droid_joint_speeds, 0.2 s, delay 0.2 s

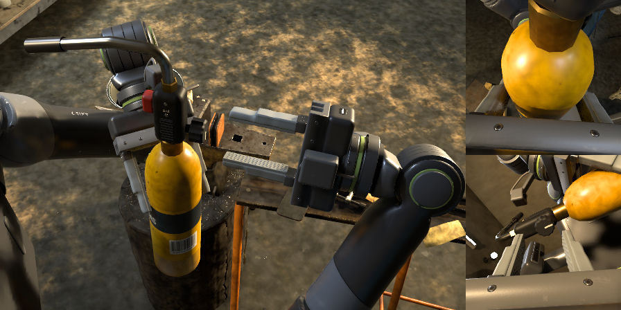R joints 64 -2 81 127 -108 80, 426 24 724, -81 58 1, -25 -32 -91, 46. L joints 48 21 141 95 -108 -167, 354 68 594, 3 -79 -61, -100 -8 5, 73. Torso joints 727. Camera 285 -322 1127, 24 61 -76, 94 -35 1

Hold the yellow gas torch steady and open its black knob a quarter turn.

[0.00, 0.00, 0.01, 0.00, 0.00, 0.00, 0.59, 0.01, 0.00, 0.01, 0.00, 0.00, 0.02, 0.43, 0.000]
